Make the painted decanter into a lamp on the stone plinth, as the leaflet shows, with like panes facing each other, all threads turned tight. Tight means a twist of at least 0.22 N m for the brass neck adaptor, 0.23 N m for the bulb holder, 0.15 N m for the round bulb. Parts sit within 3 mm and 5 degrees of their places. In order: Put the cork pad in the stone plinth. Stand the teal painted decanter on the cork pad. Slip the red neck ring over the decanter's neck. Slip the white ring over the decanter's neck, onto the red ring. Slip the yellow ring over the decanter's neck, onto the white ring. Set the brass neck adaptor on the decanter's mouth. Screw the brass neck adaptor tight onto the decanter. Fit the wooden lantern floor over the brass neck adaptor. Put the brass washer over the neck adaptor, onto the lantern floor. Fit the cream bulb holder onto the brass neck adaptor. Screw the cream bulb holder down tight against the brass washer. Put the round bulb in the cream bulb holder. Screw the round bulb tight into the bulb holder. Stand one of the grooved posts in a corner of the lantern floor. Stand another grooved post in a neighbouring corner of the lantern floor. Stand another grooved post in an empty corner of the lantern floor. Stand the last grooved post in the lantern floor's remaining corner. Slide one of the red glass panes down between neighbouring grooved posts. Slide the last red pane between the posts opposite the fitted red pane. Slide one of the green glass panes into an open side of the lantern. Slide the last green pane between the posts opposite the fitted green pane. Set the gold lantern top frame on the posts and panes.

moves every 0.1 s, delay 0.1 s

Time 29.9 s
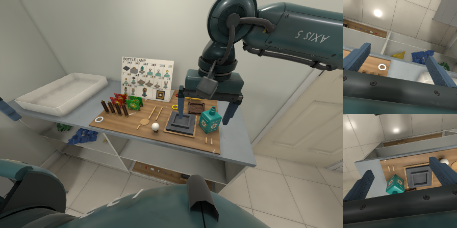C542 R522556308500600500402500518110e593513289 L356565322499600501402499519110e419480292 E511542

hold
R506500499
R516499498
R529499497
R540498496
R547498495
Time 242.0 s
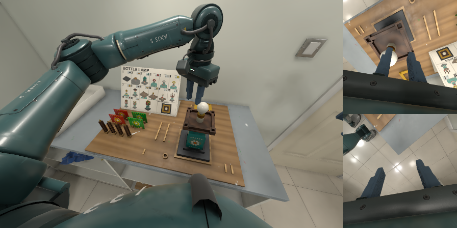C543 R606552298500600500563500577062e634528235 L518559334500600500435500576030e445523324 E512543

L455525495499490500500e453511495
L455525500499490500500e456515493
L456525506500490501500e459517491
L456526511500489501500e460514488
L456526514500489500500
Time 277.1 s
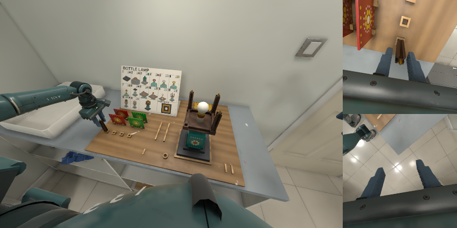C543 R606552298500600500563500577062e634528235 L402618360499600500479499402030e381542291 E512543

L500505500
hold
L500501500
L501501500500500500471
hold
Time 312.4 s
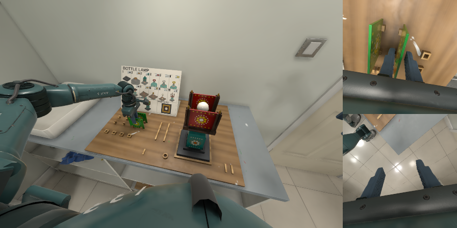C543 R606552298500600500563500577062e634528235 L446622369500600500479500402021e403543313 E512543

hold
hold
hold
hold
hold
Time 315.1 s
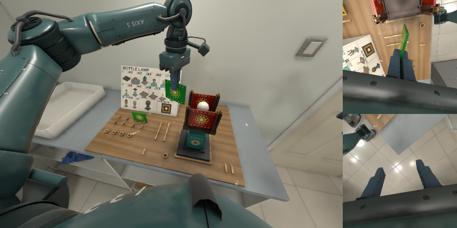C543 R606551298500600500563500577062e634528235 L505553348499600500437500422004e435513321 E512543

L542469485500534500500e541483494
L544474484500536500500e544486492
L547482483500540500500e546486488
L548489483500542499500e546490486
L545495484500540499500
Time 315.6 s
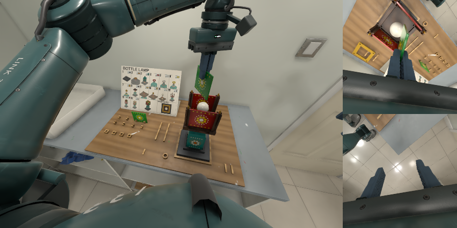C543 R606552298500600500563500577062e634528235 L529539339499600500402499480004e458505317 E512543

L537500487500533500500
L524507492500521500500
L512511496501510499500
L504508499
hold
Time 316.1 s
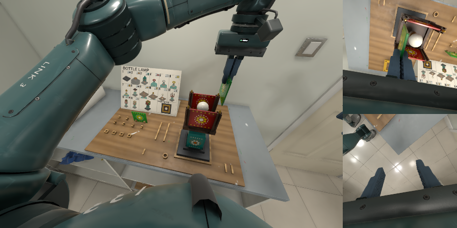C543 R606552298500600500563500577062e634528235 L543541334500600501402499522004e474506312 E512543

hold
hold
L500501500499500500500
L500503500499501501500
L500504499499501501500
L500504499499501501500
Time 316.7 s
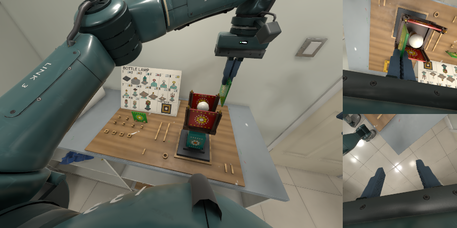C543 R606552298500600500563500577062e634528235 L543542334499600500402499522004e474506313 E512543

L499503500498501500500
L500503501498500500500
L500502501498500501500
L500503500497500501500
L500503500
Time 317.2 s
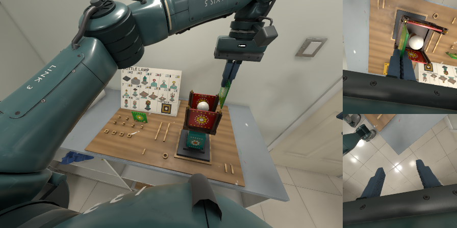C543 R606552298500600500563500577062e634528235 L543544334498600497403499523004e475508313 E512543

L500503501499500500500
L500503501
L500503500
L500503500
L500503501
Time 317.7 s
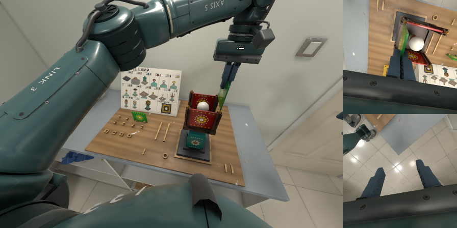C543 R606552298500600500563500577062e634528235 L543546335498600495403499523004e476509313 E512543

L500503502
L500504501
L500504499501500500500
L500504498503500499500
L500503498503500499500
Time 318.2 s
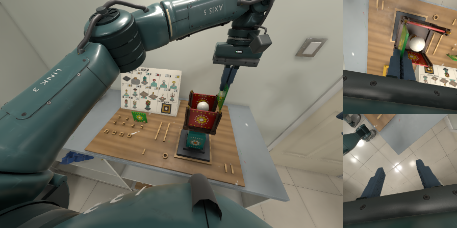C543 R606552298500600500563500577062e634528235 L543548335498600495403499523004e475510314 E512543

L499502498503500499500
hold
L500501499
hold
L500500500
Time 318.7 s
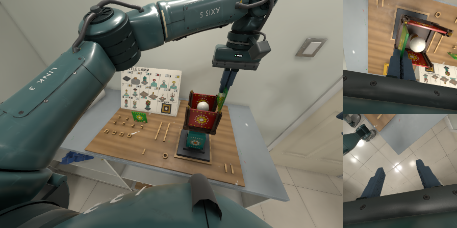C543 R606552298500600500563500577062e634528235 L543549334499600500403499523004e473510315 E512543

hold
L500503500501500500500
L500510500502500500500
L500518500
L500523500
L499525500
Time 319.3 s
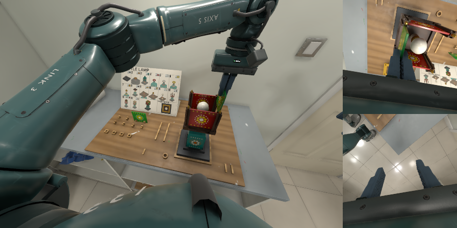C543 R606552298500600500563500577062e634528235 L543553334499600501403499523004e472511316 E512543

L499525500
L499523500
L500521500
L500515499500500500513
L500507499
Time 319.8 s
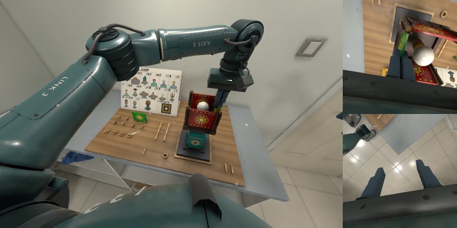C543 R606552298500600500563500577062e634528235 L543566334499600501403499523004e470517318 E512543

hold
hold
hold
hold
hold
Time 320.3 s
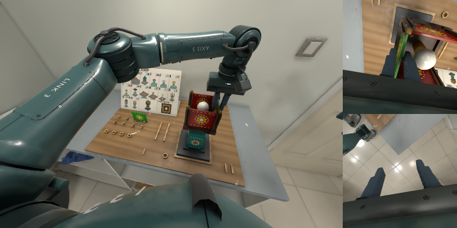C543 R606552298500600500563500577062e634528235 L543568334499600501403499523017e470518319 E512543

L500489500
L499477501
L495470503500499500500
L489470506500496500500
L476479512500489500500
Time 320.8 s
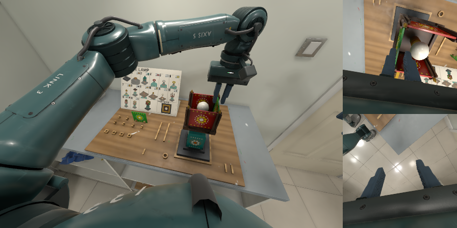C543 R606552298500600500563500577062e634528235 L541558335499600501402499522017e470515318 E512543

L464490519500482500504
L455498523500477500500e460495507
L452501524500475500500
L452506524500475500500
L452513524499476500500
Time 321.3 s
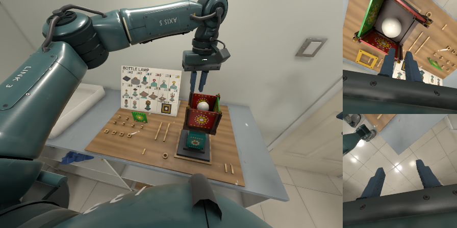C543 R606552298500600500563500577062e634528235 L520554345499600501401500485021e453511320 E512543

L454521524499478500500
L457526522500480500500
L459530521500481501500
L460533520500481501500
L462535520500481500500
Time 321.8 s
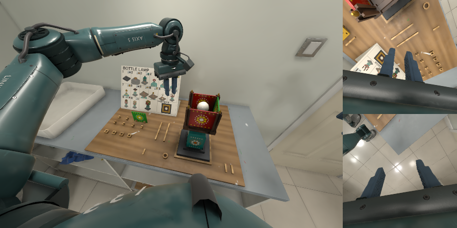C543 R606552298500600500563500577062e634528235 L497567357499600500414499448021e433517321 E512543

L462535520500481500500e475515497
L462534519500482500500e477513496
L461535519500482500500e479514496
L462535519500481500500
L461535520500481500500
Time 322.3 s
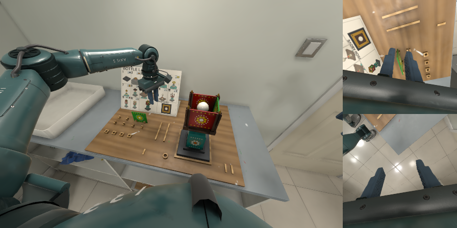C543 R606552298500600500563500577062e634528235 L476586368499600500437499422021e420526320 E512543

L462534520500481500500
L462534520500481500500
L463534519501482500500
L466531517501483500500
L473525514500487500500
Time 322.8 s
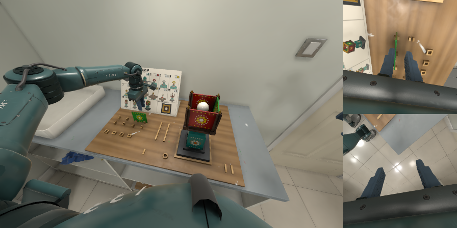C543 R606552298500600500563500577062e634528234 L456605378500600500467500405021e413535318 E512543

L481517510500491500500
L491508505
L497502501501498500500
hold
L500500500
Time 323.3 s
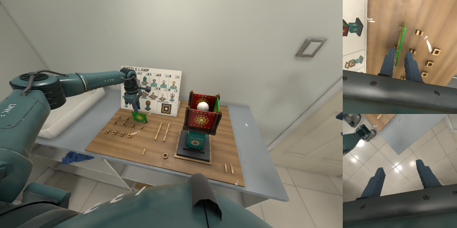C543 R606552298500600500563500577062e634528235 L449611381500600500479500402021e413539318 E512543

L500502500
L500511500
L500521500
L500525500
L501522500
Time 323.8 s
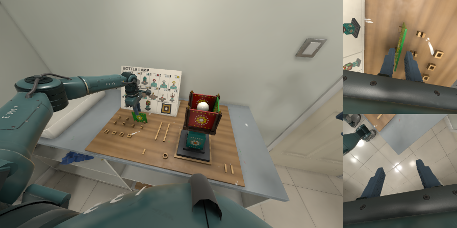C543 R606552298500600500563500577062e634528235 L449617382500600500479500402021e413541318 E512543

L501515500
L500507500
L500502500
hold
L500500500500501500480
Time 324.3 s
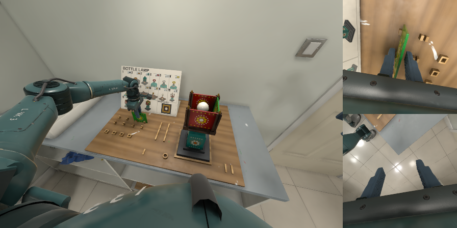C543 R606552298500600500563500577062e634528235 L449622382500600500479500402021e415545318 E512543

hold
hold
hold
hold
hold
L500489500
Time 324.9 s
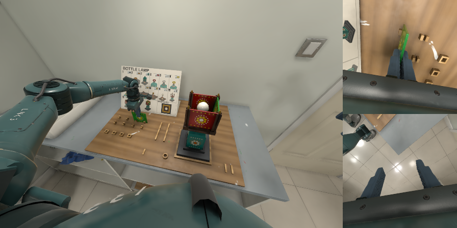C543 R606552298500600500563500577062e634528235 L449622382500600500478500402004e415545318 E512543

L500479500
L502470499
L506467496500503500500
Re500501500 L515465491500516500500e497480499
L524465486500530501500
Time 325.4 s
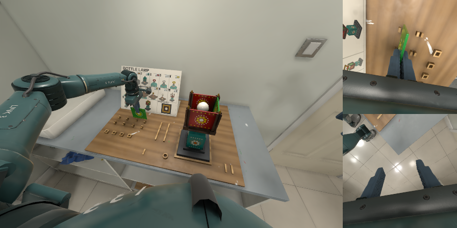C543 R606552298500600500563500577062e634528235 L450611381500600501477501403004e412540318 E512543

L529465482500537501500
L532465481499539500500
L533466480499539500500
L534466480500539500500
L534465480500539500500
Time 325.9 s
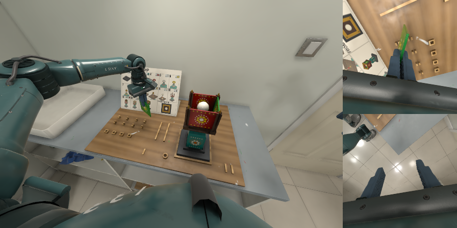C543 R606551298500600500563500577062e634528235 L465592372499600500423500436004e413530318 E512543

L533465480500540500500
L532466480500539500500
L533466480500537500500e517482503
L534465479500529500500
L533465479500519500500
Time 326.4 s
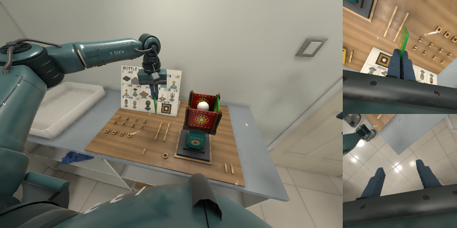C543 R606552298500600500563500577062e634528235 L483574361499600501400499503004e420522319 E512543

L532466480500509500500
L533465480
L533466480
L533466480
L533466480
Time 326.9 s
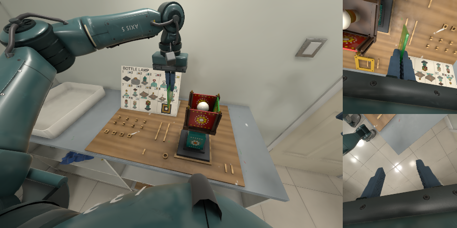C543 R606552298500600500563500577062e634528235 L501556350499600501402499521004e433513320 E512543

L531468481
L527473484
L520480488
L513493492e512493496
L507504496e505498499
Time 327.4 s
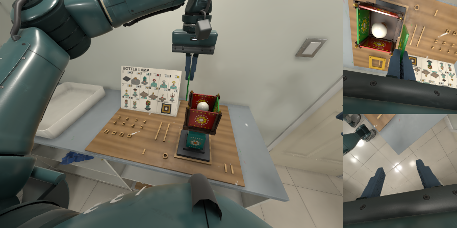C543 R606552298500600500563500577062e634528235 L516540341499600501402499521004e447505318 E512543

Le501501501
L500503500
hold
L500500500
L500500500499500500500
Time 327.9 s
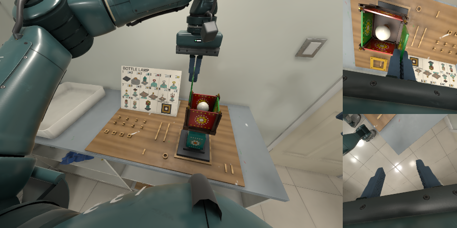C543 R606552298500600500563500577062e634528235 L518542340499600502402499521004e448504318 E512543

L500501500499501500500
L501503501499501501500
L501504501498501501500
L501505501498501501500
L500504501498501500500
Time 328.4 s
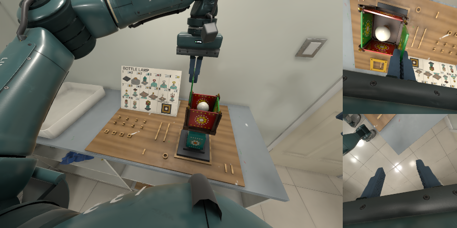C543 R606552298500600500563500577062e634528235 L518543340499600499402499522004e449505318 E512543

L500503501497500500500
L500503501497500501500
L500503501497500501500
L500503500
L500503500
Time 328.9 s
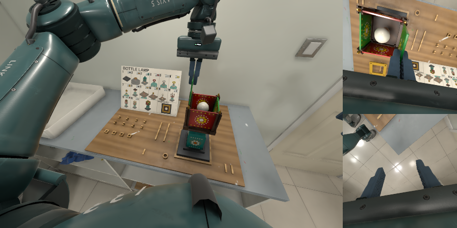C543 R606552298500600500563500577062e634528234 L518545341497600494403499523004e450507319 E512543

L500503500
L500503500
L501503501
L501503502
L500504501501500500500
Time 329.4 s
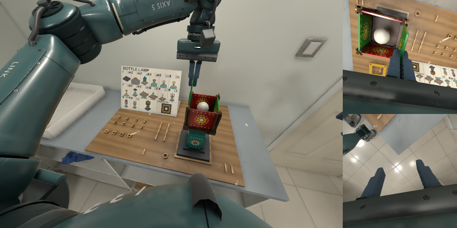C543 R606552298500600500563500577062e634528234 L518546341498600494403499522004e450508319 E512543

L500505500
L499504499502500500500
L499503498502500499500
L499503498503500499500
L500502498503500499500
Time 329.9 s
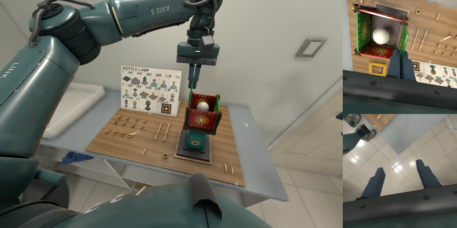C543 R606552298500600500563500577062e634528234 L518549341498600497403499523004e449508319 E512543

L500501499
hold
L500500500
hold
L500501500
L500507500501500500500
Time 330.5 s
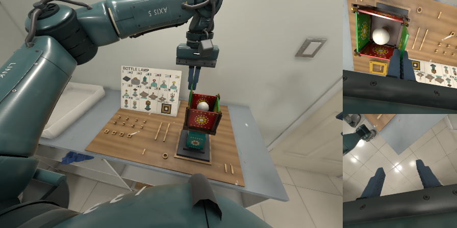C543 R606552298500600500563500577062e634528235 L518549340499600499403499523004e448508320 E512543

L500514500502500500500
L500520500
L500523500
L499526500
L499525499
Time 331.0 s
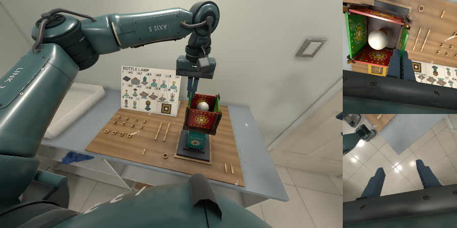C543 R606552298500600500563500577062e634528234 L518559340499600501403499523004e446512321 E512543

L499523499e497507502
L500518500500500500513
L500511500
hold
hold
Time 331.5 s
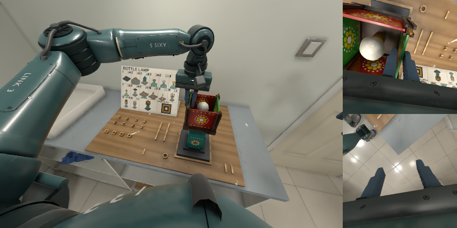C543 R606552298500600500563500577062e634528235 L518568340499600501403499523016e445516322 E512543

hold
hold
L500488500
L499476500
L495469499
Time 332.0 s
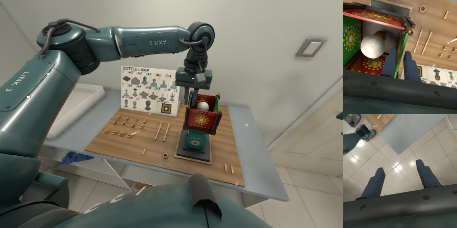C543 R606552298500600500563500577062e634528234 L518565340499600501403499523017e445515322 E512543

L488470499
L474478499500498500500
L460489498500497500500
L450496498500497500500
L447498497500497500500e450501489
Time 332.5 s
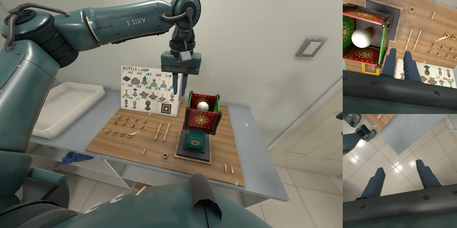C543 R606552298500600500563500577062e634528235 L504554339499600501402499520017e436510320 E512543

L445498497499497500500e449502485
L445499497499497500500
L445499497499497500500
L445499497500497500500
L444499497500497500500
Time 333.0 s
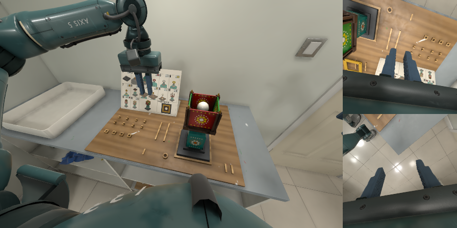C543 R606552298500600500563500577062e634528235 L475553338500600500401500515017e409513312 E512543

L444499497500497501500e460510472
L445498497499496501500e464509471
L446498497499496501500
L447499497500497500500
L450499498500498500500
